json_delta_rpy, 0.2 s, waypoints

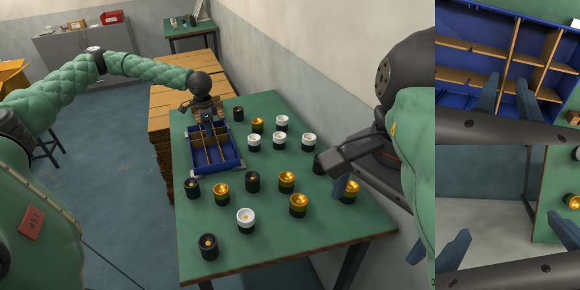R 654 -379 319, 0 0 -100, 0 100 0, 110. L 671 304 72, 1 0 -100, 27 96 0, 26. Base. Camera 396 -490 638, 29 74 -61, 89 -44 -12

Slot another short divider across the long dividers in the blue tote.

{"right": {"rotation": {"roll": 0.0, "pitch": -0.1, "yaw": 0.0}}, "left": {"position": {"x": 13.3, "y": 26.9, "z": 30.0}, "rotation": {"roll": -0.1, "pitch": 0.5, "yaw": 0.0}}}
